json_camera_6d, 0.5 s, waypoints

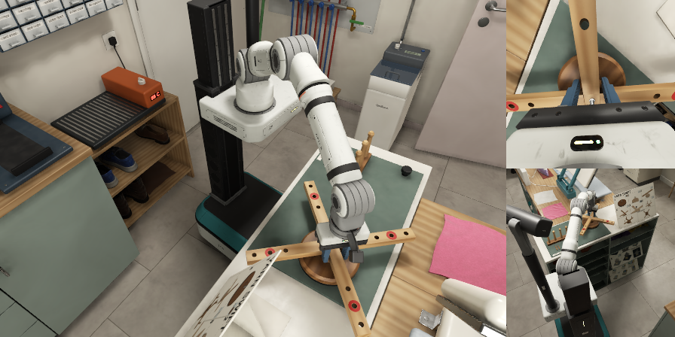R 205 218 832, 2 70 71, -99 12 -9, 41. Base. Camera 820, -2 -70 -71
{"arm": {"position": [0.205, 0.218, 0.832], "rotation": [0.148, 0.701, -0.697, -0.989, 0.117, -0.093], "gripper": 0.041}, "base": [0.000, 0.000, 0.000]}

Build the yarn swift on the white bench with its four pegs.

{"arm": {"position": [0.209, 0.195, 0.812], "rotation": [0.200, 0.694, -0.691, -0.980, 0.154, -0.129], "gripper": 0.042}, "base": [0.000, 0.000, 0.000]}
